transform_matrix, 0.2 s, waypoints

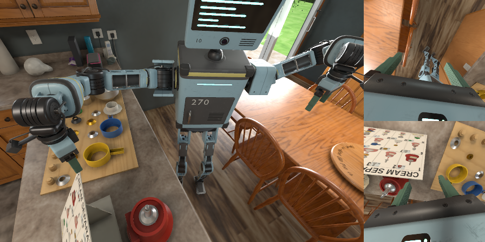R 474 -536 303, 2 0 -100, -70 -71 -2, 70. L 271 403 388, 0 0 -100, 49 -87 0, 110. Base. Camera 801 -232 797, -72 9 -69, 7 100 6
right matrix: 0.709 -0.705 0.019 0.474 -0.705 -0.709 0.003 -0.536 0.011 -0.016 -1.000 0.303; gripper: 0.070
left matrix: 0.874 0.485 0.003 0.271 0.485 -0.874 0.003 0.403 0.004 -0.001 -1.000 0.388; gripper: 0.110
base: 0.000 0.000 0.000

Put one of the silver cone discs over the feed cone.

right matrix: 0.618 -0.786 0.020 0.455 -0.786 -0.618 0.001 -0.578 0.011 -0.016 -1.000 0.302
left matrix: 0.874 0.485 0.003 0.271 0.485 -0.874 0.003 0.403 0.004 -0.002 -1.000 0.388
